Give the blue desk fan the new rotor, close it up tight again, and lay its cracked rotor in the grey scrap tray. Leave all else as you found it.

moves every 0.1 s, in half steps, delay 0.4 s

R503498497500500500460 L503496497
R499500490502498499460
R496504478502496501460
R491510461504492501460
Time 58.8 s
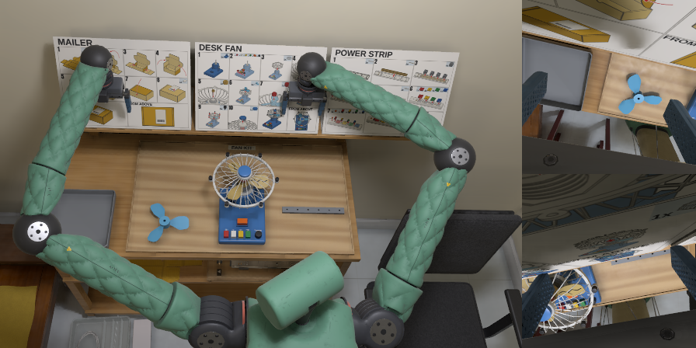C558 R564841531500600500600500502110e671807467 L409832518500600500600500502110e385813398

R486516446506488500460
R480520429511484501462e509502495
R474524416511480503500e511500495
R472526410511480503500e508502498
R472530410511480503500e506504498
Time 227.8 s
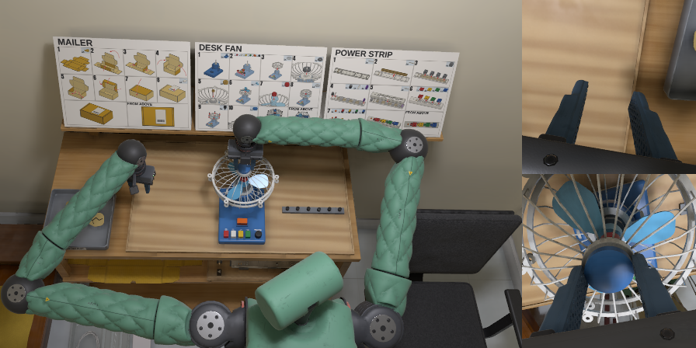C558 R518871494500600500600500501043e644820484 L431889478500600501401500514040e364869378

hold
hold
hold
hold
R503496497 L503496497
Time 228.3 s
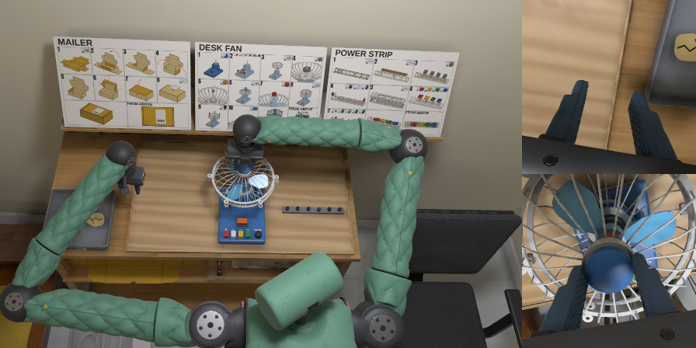C558 R518871494500600500600500501043e644820484 L423889477500600500400500508040e363871373

R506494498
hold
R503496497 L504496499
hold
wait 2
R501504498
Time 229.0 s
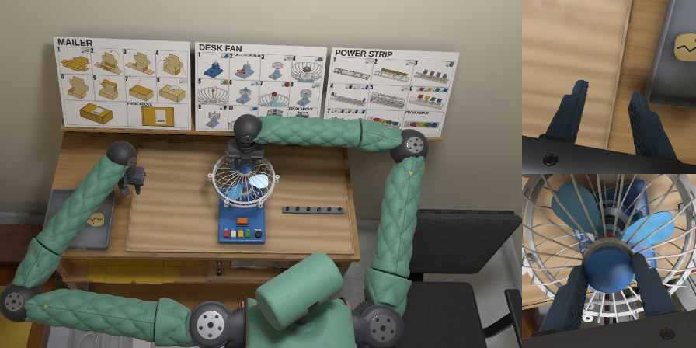C558 R518871494500600500600500501043e644820484 L423889477500600500400500508040e363871373

R503514497500502500500e491506505
R504518499
R504514499
R501512498
R501510498
hold
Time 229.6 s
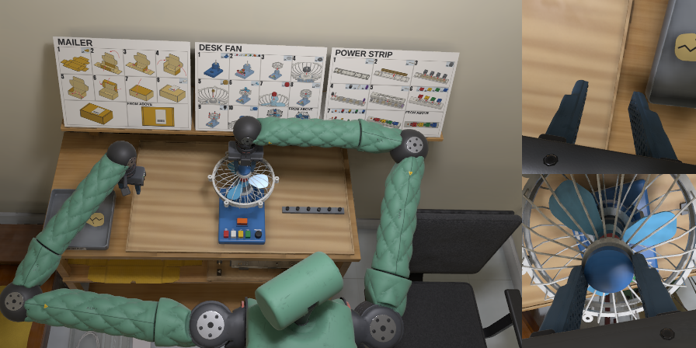C558 R518873493500600500600500500043e644821484 L423889477500600500400500508040e363871373

hold
R502498499500500500523
hold
hold
R503498497
R503494497
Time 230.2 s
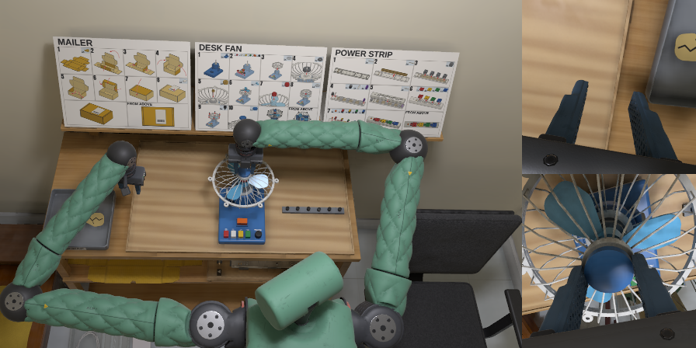C558 R518877493500600500600500500043e644822485 L423889477500600500400500508040e363871373

R503482497
R503470497
R507466494502500501500
R516472489502498501500
R529486479504494499500
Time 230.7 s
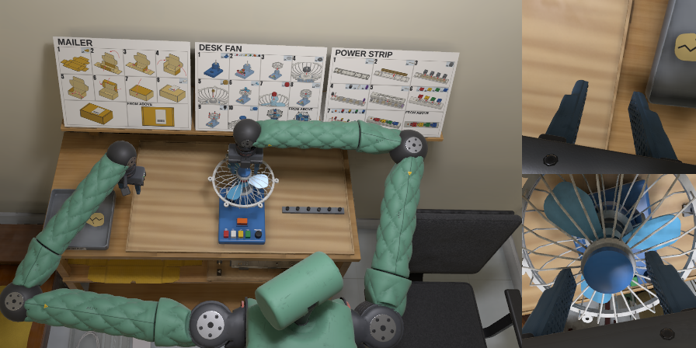C558 R518877494500600500600500500066e644822485 L423889477500600500400500508040e363871373

R544498471504492499500
R563506459506488500500e554504486
R579510450509484502500e571504480
R586510444511484501500
R587514442511482501500
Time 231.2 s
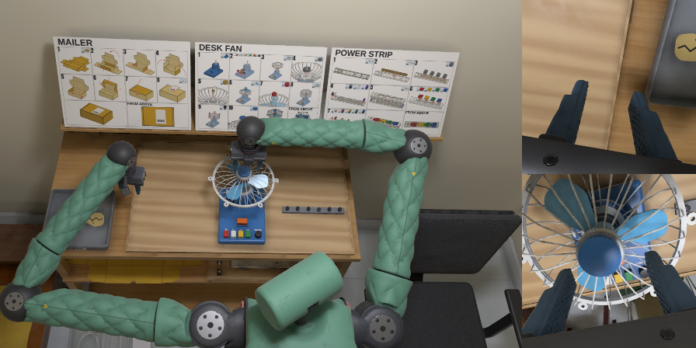C558 R521871492500600501600500502066e648820483 L423889477500600500400500508040e363871373

R585520449509482502500
R583528455509482502500e580526473
R572540467511482501500e570530476
R561552480511480501460e560544485
R548570499509480504460e550556492
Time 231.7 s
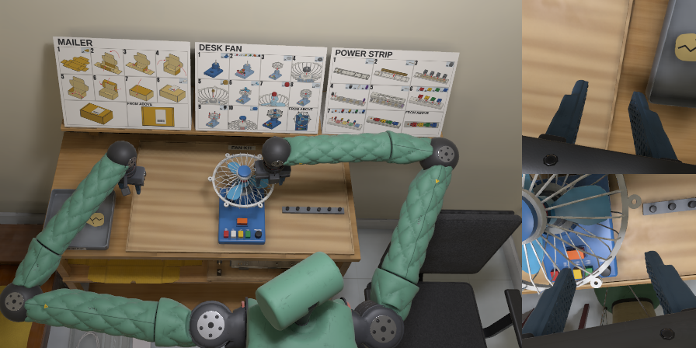C558 R541874479498599510599500516066e668821476 L423889477500600500400500508040e363871373

R536582517509480504460
R523590529509482504481
R514592535509482504500
R509592537511482503500e520568511
R507592538510484505500e517566508
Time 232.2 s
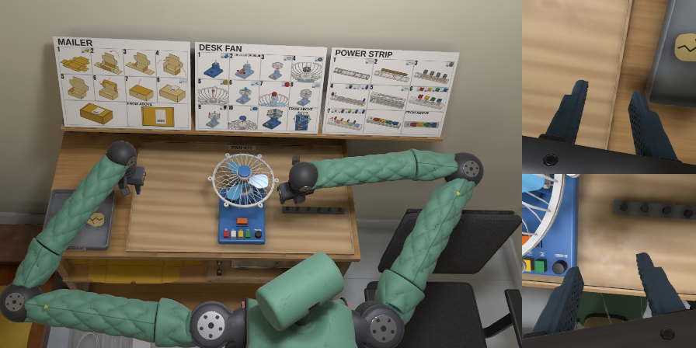C558 R559887473493598519594500533040e688830470 L423889477500600500400500508040e363871373

R503582530507488504500e509558510
R500568523505494503500e501550512
R498546515e495534512
R496530509
R499512502
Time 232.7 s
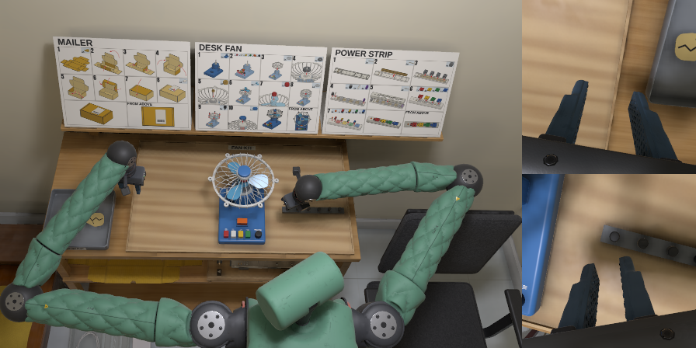C558 R562912482486596525588500548021e695848471 L423889477500600500400500508040e363871373

hold
hold
hold
R501510502
R500522506
